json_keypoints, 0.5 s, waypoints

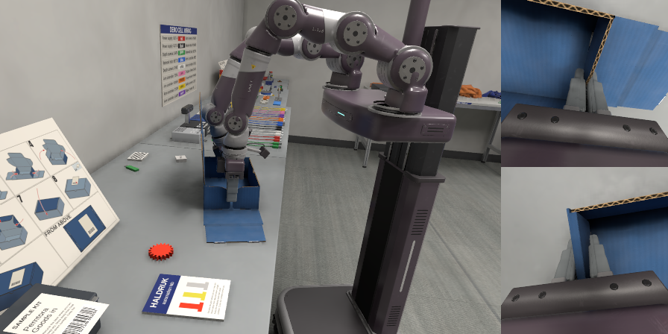R 427 -109 29, -39 -11 -91, -4 99 -10, 18. L 462 124 44, 2 0 -100, -1 100 0, 6. Base. Camera 546 1007 478, -14 -92 -36, -99 12 6
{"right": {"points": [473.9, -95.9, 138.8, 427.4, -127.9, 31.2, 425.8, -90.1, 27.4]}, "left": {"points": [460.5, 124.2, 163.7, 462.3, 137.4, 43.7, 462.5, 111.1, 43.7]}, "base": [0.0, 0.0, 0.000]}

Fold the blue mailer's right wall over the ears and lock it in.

{"right": {"points": [473.1, -92.6, 120.1, 426.2, -126.0, 13.5, 424.2, -92.7, 9.3]}, "left": {"points": [458.4, 124.5, 157.4, 459.7, 134.7, 37.4, 460.0, 114.4, 37.4]}, "base": [0.0, 0.1, 0.001]}
